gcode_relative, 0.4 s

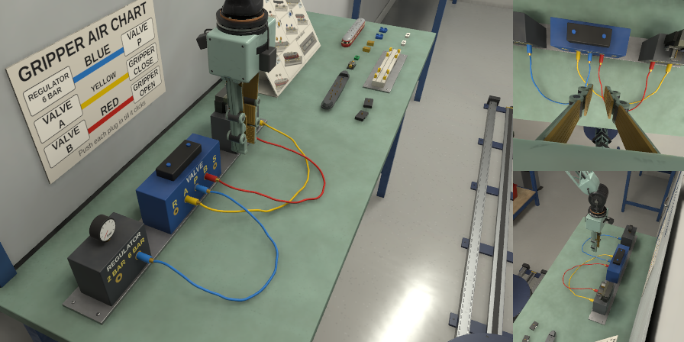R 600 -523 199, 0 -1 -100, -79 -62 0, 30. Base. Camera 916 181 750, -34 -69 -64, -90 44 0

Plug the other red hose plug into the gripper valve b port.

G91 G1 X-1.4 Y1.9 Z3.8
